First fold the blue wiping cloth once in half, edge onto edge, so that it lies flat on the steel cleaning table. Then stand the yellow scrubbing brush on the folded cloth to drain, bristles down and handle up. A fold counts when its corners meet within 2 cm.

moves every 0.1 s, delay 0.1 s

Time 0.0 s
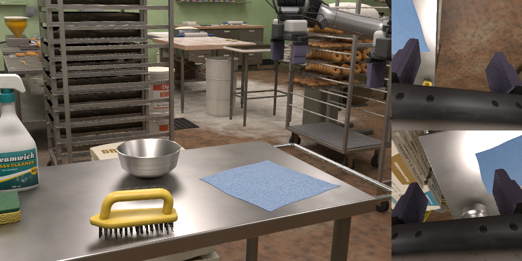C515 R564538580500600500540500408094e590505656 L598540478500600500540500408094e674507450

hold
B505500500
B518500500
B534500500
B544500500
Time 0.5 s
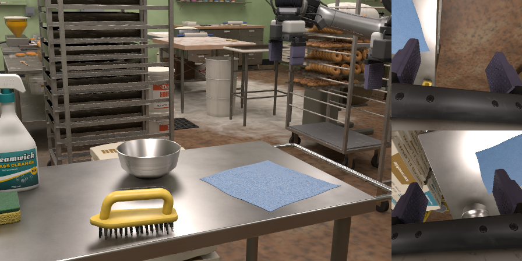C515 R561539579500600500540500408094e588505655 L596541477500600500540500408094e672507449

B543500500
B532500500
B515500500
hold
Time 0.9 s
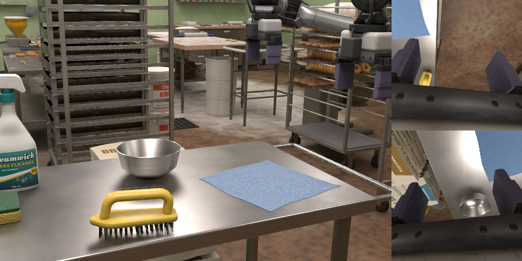C515 R545538572500600500540500408094e572505649 L579540470500600500540500408094e656507443

hold
hold
hold
hold
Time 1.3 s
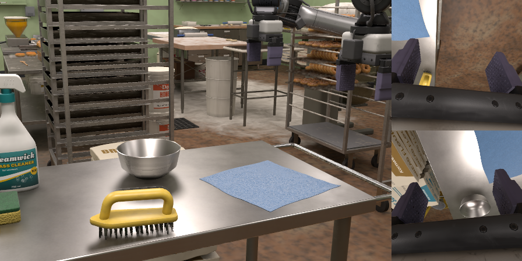C515 R546539572500600500540500408094e572505649 L580540470500600500540500408094e656507442

hold
hold
R498504496500495500497 L498504502500503500497
R496510492500489500490 L495509506500507500500
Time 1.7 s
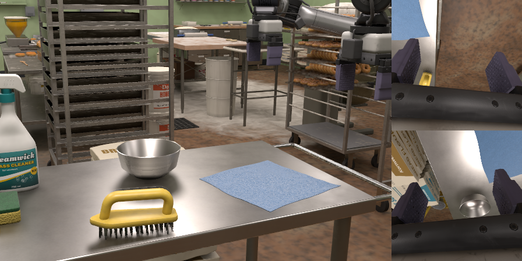C515 R546539572500600500540500408094e572505649 L580540470500600500540500408094e656507442

R494519485500481500500 L492516511500513500500
R491525480500474500480 L489523515500518500500
R489531475500468500500 L485530519500524500483
R488533473500465500487 L483534522500527500473
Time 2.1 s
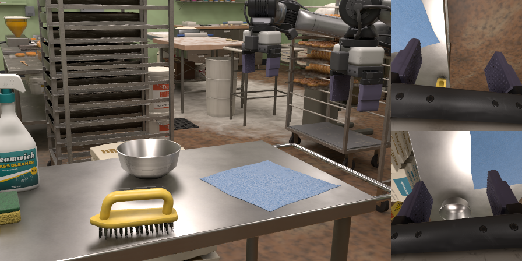C515 R543547565500600500566500425074e570509643 L576548475500600500520500402087e652510444

R488534472500463500500e494516471 L482536524500529500500
R488534472500463500491e496516472 L482537524500530500481
R488534472499463501500e497515472 L482537524500530501500
R488534473499464501490 L482537524500529501488
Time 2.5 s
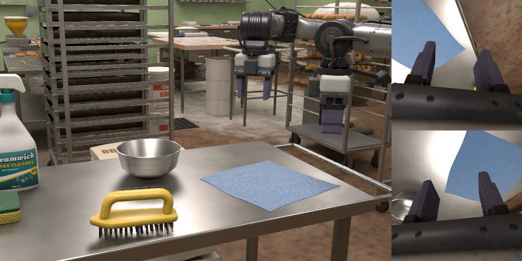C515 R538561554501600500595499468057e567516631 L569563485501600500477500403055e644518450

R488534473500464500500 L483537524500529500500e482517519
R488535472500463500490 L483538523500529500490e480517521
R488536472500463500500 L484540521500528500500
R488537474500464501500 L487542517500525500500
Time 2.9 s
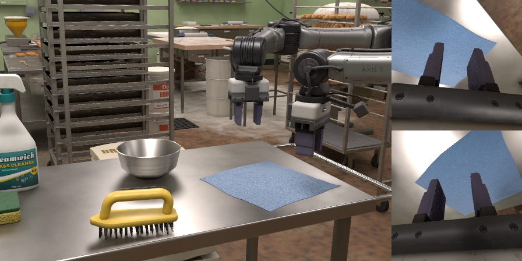C515 R533576542501600500598499520038e567524618 L561579494500600500440500420036e636526458

R491543481500469501500 L492541511500519501500
R495546489499476501500 L497536505500511501500
R498538495499485500500e504518491 L500527501500506500500
R500526498500492500497 L500518500500504500500
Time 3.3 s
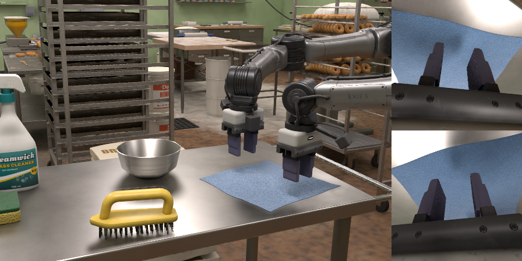C515 R530594535500600500582500557038e569535606 L559595498500600500422500437036e632535464

R499511500500497501497
R499504500500499501497 L499502500
L500500500
R500500500
hold
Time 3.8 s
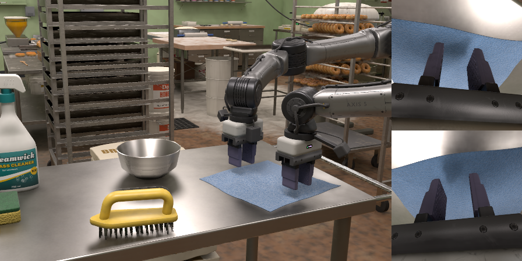C515 R530598535500600500579500561035e570538605 L558598498500600500421500439036e631538465

hold
R500504500 L500504500
R500509500 L500508500
R500514500 L501514500500499500500
R500516500500499499500 L500515500
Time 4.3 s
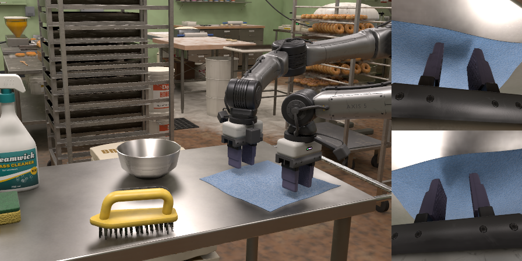C515 R530600535500600500579500561035e570538604 L558600498500600500421500439036e631539465

R500513500 L500513501
R500508500 L500508501
L500504500
hold
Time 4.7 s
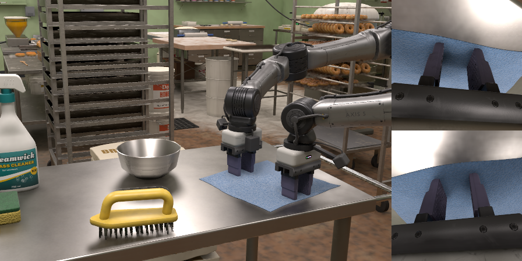C515 R530604535500600500579500562035e571541603 L558604498500600500421500438036e631541466

hold
R501504501500500500492 L502505500501500500492
hold
L502505500500500500500
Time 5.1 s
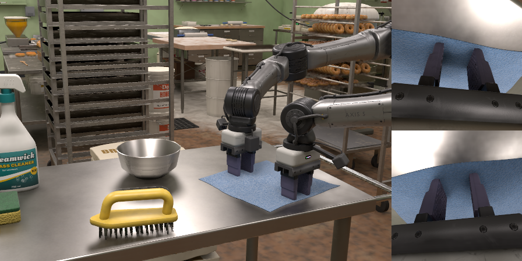C515 R530604535500600500579500562035e571541603 L558604498500600500421500438036e631541466

hold
hold
R502504501500500500492 L502505501500500500492
hold
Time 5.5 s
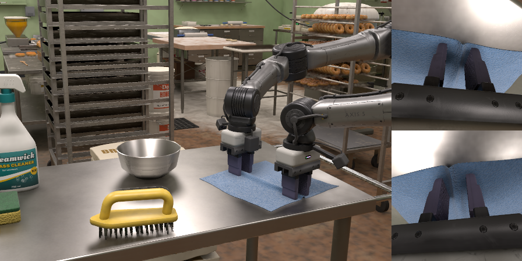C515 R529604535500600500579500562023e571541603 L558604498500600500421500438024e631541466

R502504501501500500492 L502505500501500500492
hold
R502504501500500499495 L502505500500500500495
hold
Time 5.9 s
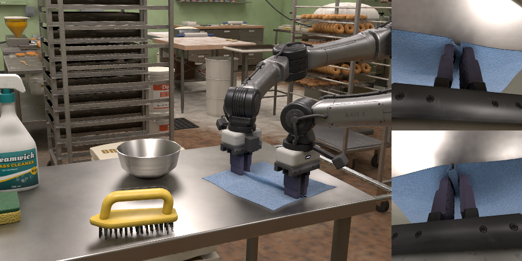C515 R529604534500600500579500562008e571541603 L558604498500600500421500438009e631541466

R502504502500500500497 L503505501500500499497
hold
L503505500501500500497
hold
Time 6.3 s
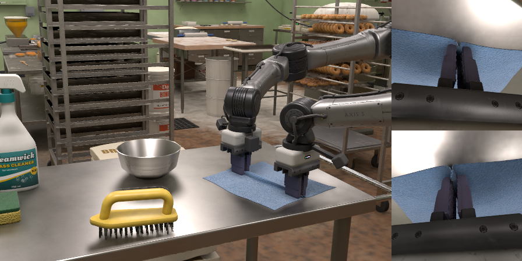C515 R529604534500600500579500562007e571541603 L558604498500600500421500438007e631541466

hold
hold
R502499502 L503500500
R502493501 L502493500500500499500e498492500
R499482499500501499500 L499482498
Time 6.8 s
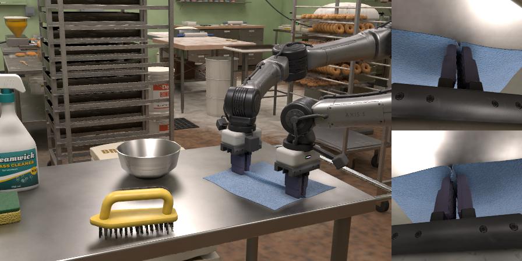C515 R530604535500600500579500562007e571541603 L558604498500600500421500438007e631541465

R494472496 L494471495
R488466492 L489467491
R486466489 L486467488
R484467488500500501500 L484467487499500501500
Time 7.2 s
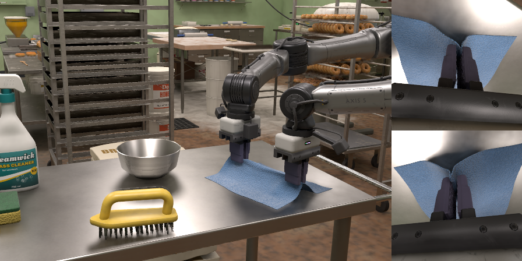C515 R528594533501600500579500561007e571536602 L556594496500600500421500438007e631535465

R483468487499500502500 L484467487498500502500
R483469487499500503500 L484469487498500502500
R485473489499500503500 L485473488498500502500
R489480492499500502500 L489480491498500502500
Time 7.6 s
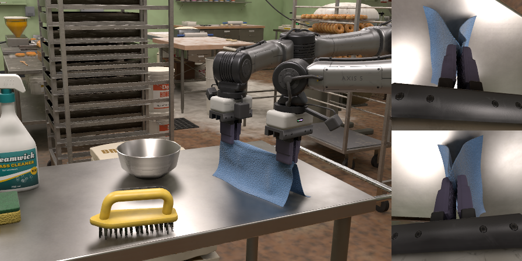C515 R521581528499600499579502561007e574530591 L550580491498600499421498438007e628529468

R492487495499500502500 L493487495
Re502496495 L497495498e498493503
hold
R500500500
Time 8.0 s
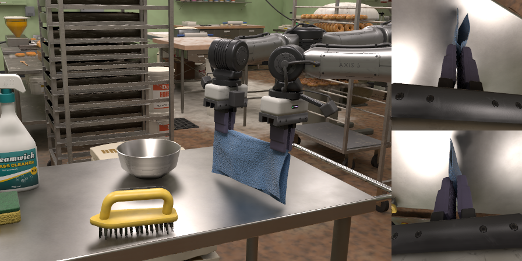C515 R518574525496600497579505561007e576527585 L546574489497600497421496438007e627525470

hold
L500500499
hold
hold
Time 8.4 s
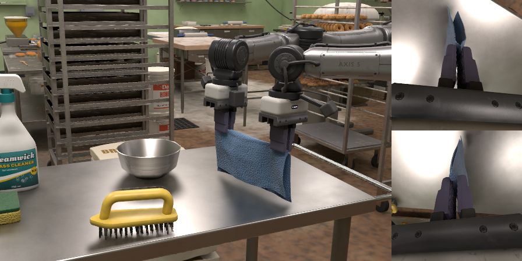C515 R518574525496600497579505561007e576527585 L546574488497600497421495438007e627525470

hold
hold
L501500501
R503501503499500501500 L504500503499500502500
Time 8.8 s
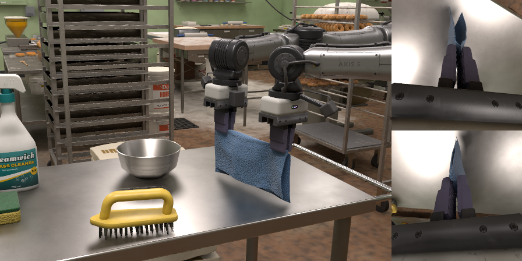C515 R518574525496600497579505561007e576527585 L546574488497600497421495438007e627525470

R508502507498500503500 L508501506498500503500
R515504513496500505500e481498551 L515504512496500505500
R521507517495500506500e483497557 L521507517495500506500
R525510520494500507500 L526510520494500508500
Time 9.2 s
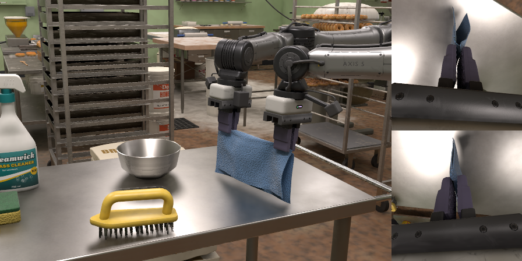C515 R521575527492600494579510561007e571526597 L549575491492600494422490439007e630524466

R527512520493499508500 L527512520494500509500
R529514521493499509500 L528513520493500509500
R529514522493500509500 L528514521493500508500
R526516521492500509500 L526517520493500509500
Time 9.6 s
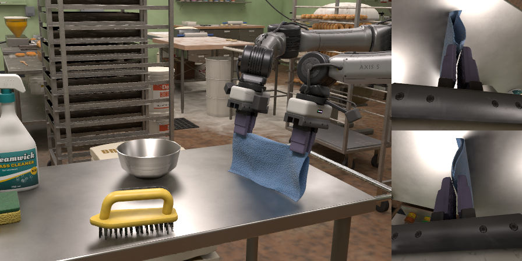C515 R531580536480597485576525560007e567527619 L560579499480597484424474440007e635524459

R524520519492500509500 L524520518493500509500
R523524517492500510500e503511532 L522523516493500510500
R521526516492500510500 L520526515492500510500
R520526515492500510500 L519527515492500510500e494512508
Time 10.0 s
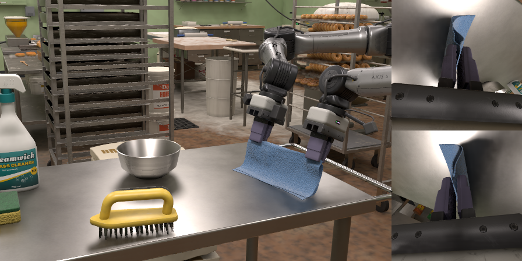C515 R542587544467591475572541556007e567531635 L570587507467591475429458444007e636527457

R519526514492500509500 L518525515492500509500
R514519511494500507500 L515519511494500507500
R509513507496500505500 L510513507496500505500
R504507503498500503500 L504506503498500503500
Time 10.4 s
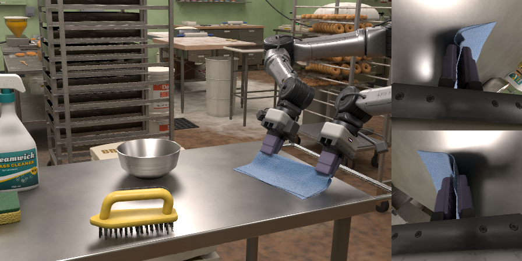C515 R549597550456583465566556551007e569539645 L578598513456583465435444449007e634533461

R502503501499500501511 L501503501499500501511
hold
hold
hold
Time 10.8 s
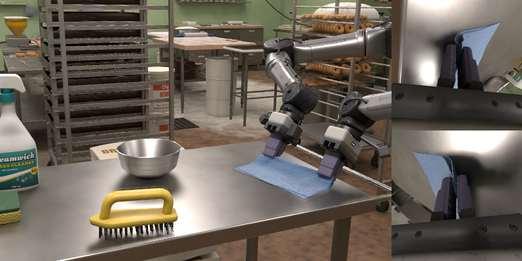C515 R551599551454581463564559549007e570541646 L579599514453580463437441450013e633534462

hold
hold
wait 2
R503494503501500500503 L504493502500500500504
R506487508501499500524 L507484503501499500517
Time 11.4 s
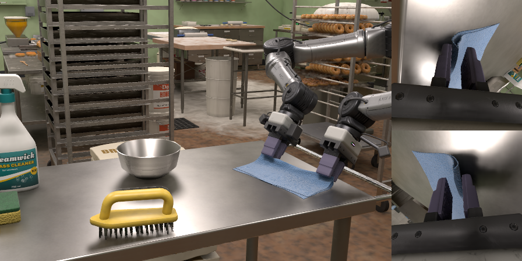C515 R551599551454581464564559549018e570541646 L579599514453581464437441450018e633534462

R506477519504499495500 L504471492504494500500
R503471530508500490540 L498463477507488500533
R495469537513500485537 L490460461510482500500e520479475
R491474539514500482538 L484464451511479500532
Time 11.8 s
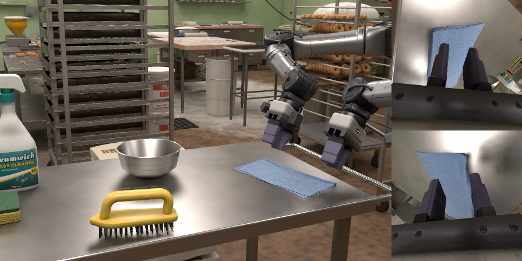C515 R553591558459586468567551553042e571534652 L580589511456582464441444442028e636529457

R491480532511500485500 L480470446512478501500
R495487522508500490500 L480476444513477501500
R498494510504500495500 L479485441514475501500
Re499499500 L479492439514474501500e514501488
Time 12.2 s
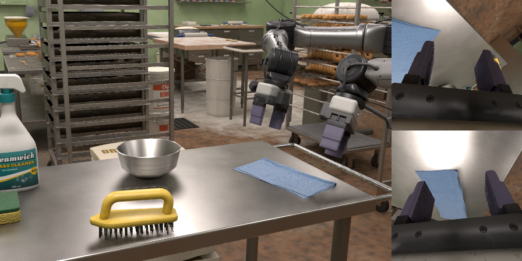C515 R549582571478596483575528560078e573526659 L573576490466588467464456418060e646524447

L478496438514474501500
L477496439514474502500
L477498439514474502500
L478498440513475501500
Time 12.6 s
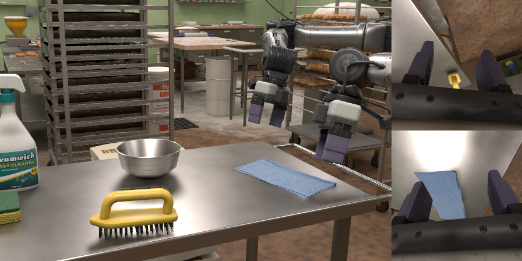C515 R549582572479596484576526560080e573525659 L564573464476594475499474403060e651525444

L478497443513476501500
L479497448512477501500
L484498462509483501500
R500500501 L489499476505489501500
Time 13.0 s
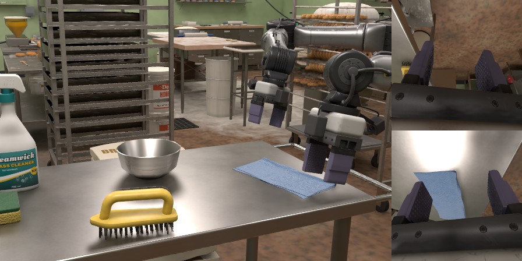C515 R549582572479596484576526560080e573525659 L556572440482597487533494406060e646528448

L494500489502495501500
L498500497
L500500500
hold
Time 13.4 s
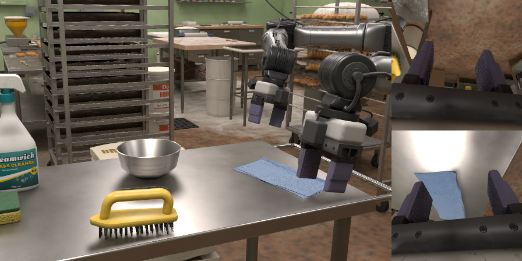C515 R549582572479596484576526560080e573525659 L553572433482598490543499410060e642528452

hold
B507500494
B521500484
B536501472
